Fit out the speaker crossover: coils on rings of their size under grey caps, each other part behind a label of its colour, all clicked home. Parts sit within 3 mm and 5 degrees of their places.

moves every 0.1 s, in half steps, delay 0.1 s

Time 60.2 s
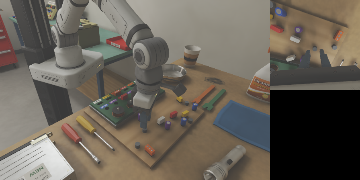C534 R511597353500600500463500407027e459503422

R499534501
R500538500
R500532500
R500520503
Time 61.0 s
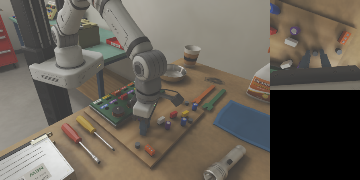C534 R511606353500600500463500407027e460506420

R500500500
hold
hold
hold
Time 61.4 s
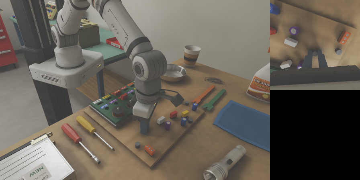C534 R511606353500600500463500407015e460506420

R500498500
R499484501
R496466504
R483444511
R467432521
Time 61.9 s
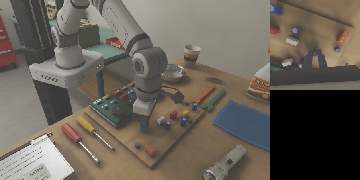C534 R511601354500600500463500407015e458502422

R443442536
R427464548
R424484551
R431496544
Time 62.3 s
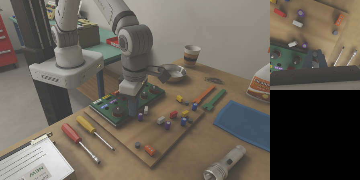C534 R498591362501600500463500407015e448488431

R450504532
R470506521
R487504510
hold
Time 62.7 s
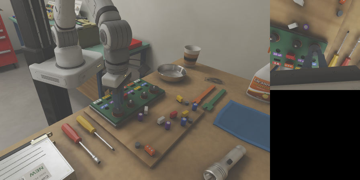C534 R489591368501600500463500407015e444484435

hold
hold
R501506499
R501512499
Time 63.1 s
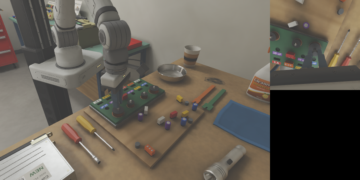C534 R488592368500600500463500407015e444485435

R500514500
R500512500
R500512500
R500514500
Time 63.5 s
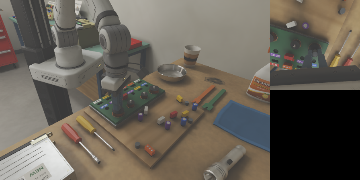C534 R488594368500600500463500407015e445485434

R500520500
R500518500
R500526500
R500532500
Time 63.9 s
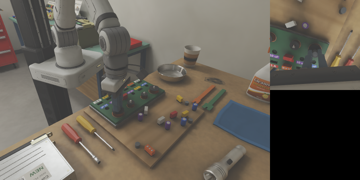C534 R488595368501600499463500407015e445486433

R500534500
hold
hold
R501518499
R501506499
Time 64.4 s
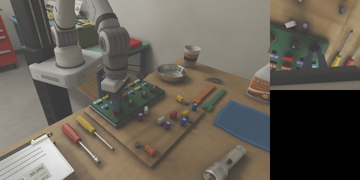C534 R488596368501600499463500407015e445486433

R501502499
R501500499500500500510
hold
hold
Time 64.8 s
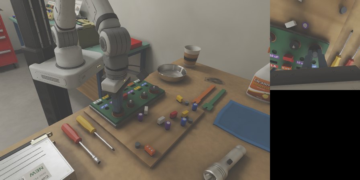C534 R488596368500600500463500407015e445486433

hold
hold
R500500500
R499498501
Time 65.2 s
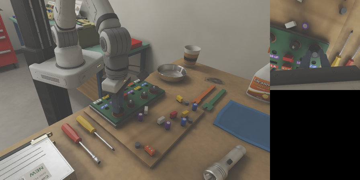C534 R489596368500600500463500407025e445486433

R500484500
R501472496500498500500
R509468483500496500500
R519472465500492500503
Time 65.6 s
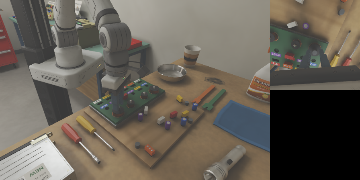C534 R489591367500600500464500407025e444485434

R532484441500486500500
R543496420500480500500
R547504410500478500500
R550512410500478500500
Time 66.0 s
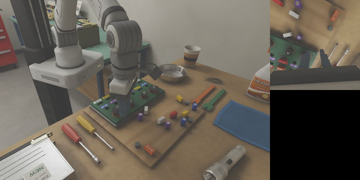C534 R498589351500600500477500403028e450495424

R542524423499480501500
R534536440499484501500
R519536465499492499500
R509528486
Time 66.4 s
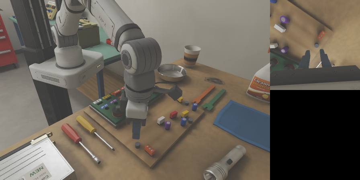C534 R505596338500600501488501401028e457510413

R501512496
R500504500
hold
hold
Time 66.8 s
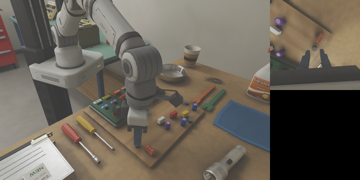C534 R505597337500600500488500401028e457511413

R500516503
R500534503
R501540501
R500530500500498500500
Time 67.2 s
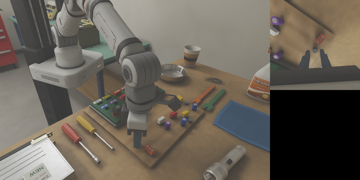C534 R505602338500600500488500401028e457512412

R500518500
R500510500
R500504500
hold
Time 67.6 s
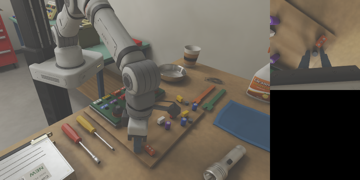C534 R505606338500600500489500401028e458514411

R499498501500500500472
hold
R500500500
hold
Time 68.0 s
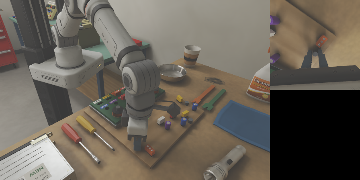C534 R505606338500600500489500401015e458514411

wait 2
R500498500
R499484501
R498466507
R495444527
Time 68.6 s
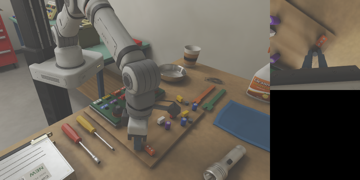C534 R505604338500600500489500401015e457512412

R493434551
R489442578
R484462596
R484482604
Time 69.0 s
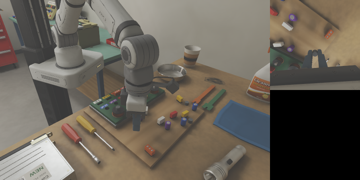C534 R503592351500600500489500401015e453496424

R485494606
R485500597
R487500585
R492502561
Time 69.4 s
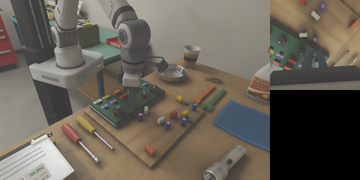C534 R500590372500600500489500401015e449485438

R494506537
R498506516
hold
R500498500
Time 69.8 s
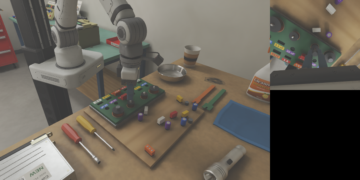C534 R499591379500600500489500401015e448483440

hold
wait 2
R501506499
R501512499
R500512500
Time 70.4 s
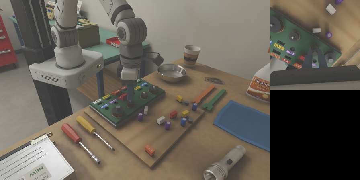C534 R499592379500600500489500401015e448484440

R500512500
R500514500
R500516500
R500520500
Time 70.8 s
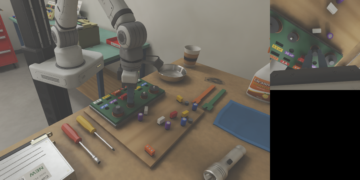C534 R499595379500600500489500401015e449485439

R500518500
R500526500
R500532500
hold
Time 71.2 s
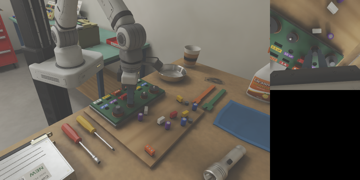C534 R499596379501600499489500401015e450485438

hold
R500516500
R500506500
R500502500
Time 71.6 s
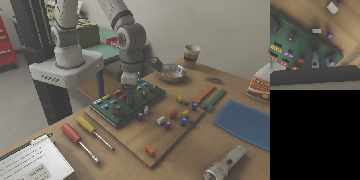C534 R499596379500600500489500401015e449485439

R500500500500502500510
hold
R500500500500500500500
hold
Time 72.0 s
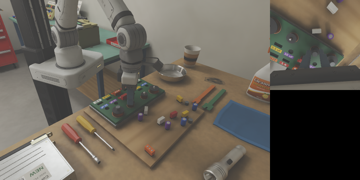C534 R499596379500600500488500401025e449485439

R500496500
R500484500
R503472500
R518468505500502500500
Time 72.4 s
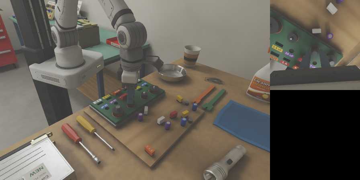C534 R500593379500600500489500401025e449484439

R538472508500502500503
R566484511500504500500
R587494516500506500500
R599500519500506500500
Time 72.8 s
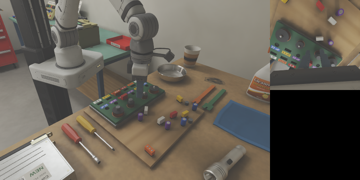C534 R513589382500600500486500401028e454486440

R601500519500506500500
R601500519500508500500
R601502519500508500500
R601506519501506499500
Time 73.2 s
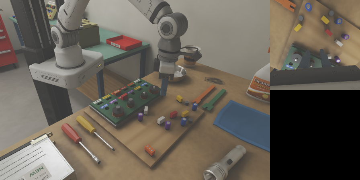C534 R535589386499600500480500402028e467495440

R599512519500506497500
R586524517499506499500
R569532514500504500500
R539532506
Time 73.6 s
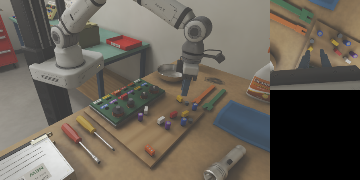C534 R553593389499600500476500403028e479507439

R516526502500502497500
R503514500
hold
hold
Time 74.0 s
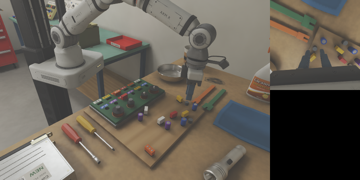C534 R556597390500600500476500403028e481510438

hold
hold
hold
R499518501
R499534501
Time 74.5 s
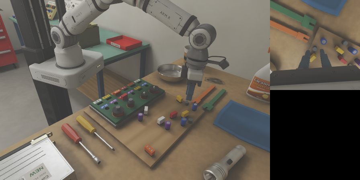C534 R555598390500600500476500403028e481510438

R499538501
R500530500
R499518501
R500510500
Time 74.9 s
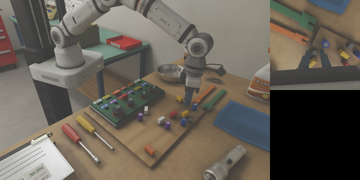C534 R555605390500600500476500403028e482512437

hold
hold
R500498500500500500472
hold
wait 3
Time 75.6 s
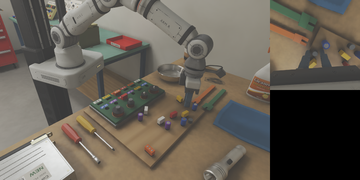C534 R556606390500600500476500403028e482512437

hold
hold
hold
R499498501
R499486501
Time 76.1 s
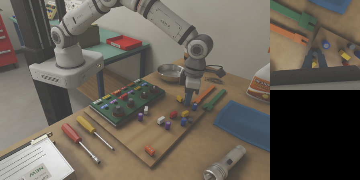C534 R555606390500600500476500403014e482512437

R497468500
R490446504
R477434508
R450442520
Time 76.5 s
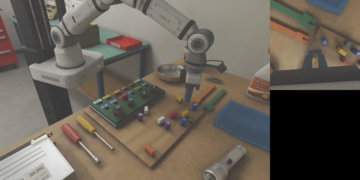C534 R554597390501600500476500403014e479506439

R426458533
R412478541
R407492542
R413500539
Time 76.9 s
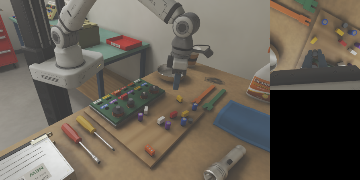C534 R541590396501600500476500403014e469494444

R426502533
R449506522
R470508512
R487506507
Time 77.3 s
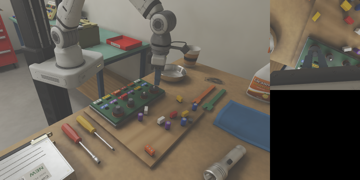C534 R524591403501600500475500403014e458484450

hold
hold
hold
R501506499
R501512499
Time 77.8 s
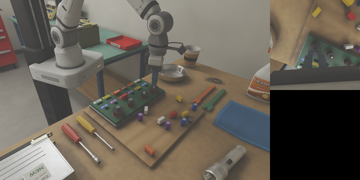C534 R523591404500600500476500403014e458484450

R501512499
R500512500
R499512501
R500516500
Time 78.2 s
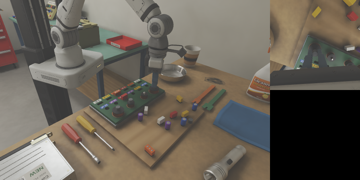C534 R523594404500600500476500403014e459485449

R501518499
R500518500
R500526500
R500532500
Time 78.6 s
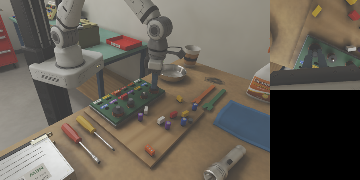C534 R523595404501600500476500403014e460485449

R501532499
hold
hold
R501518499
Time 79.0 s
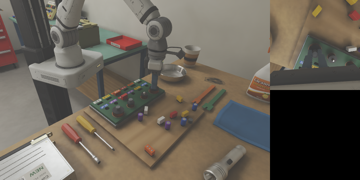C534 R523595404501600500476500403015e460485449

R501504499
R501500499
R501500499500500500510
hold
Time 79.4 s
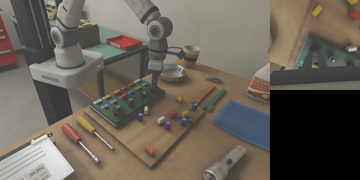C534 R523595404500600500476500403015e460485449

hold
R500498500
R499496501
R500484500
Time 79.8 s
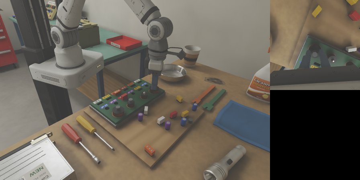C534 R524595404500600500476500403025e460485449

R503470497
R512466483500502500500
R525474465500504500500
R544488441500506500500
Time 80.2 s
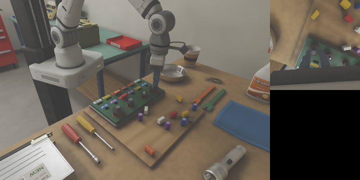C534 R526589400501600500474500403025e460485448

R557496423500506500500
R561502413500508500500
R562502412500508500500
R564506413499508501500
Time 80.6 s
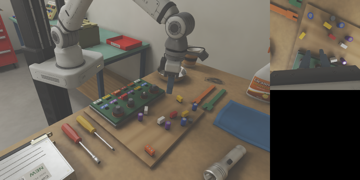C534 R539589383500600501469501405025e470499437

R562510415499508501500
R557524423499508499500
R546532439499506499500
R529532464499504499500
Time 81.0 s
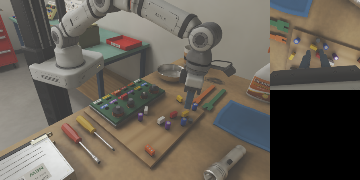C534 R551593367499600500464500407025e480521426

R513528485
R501514496
hold
hold
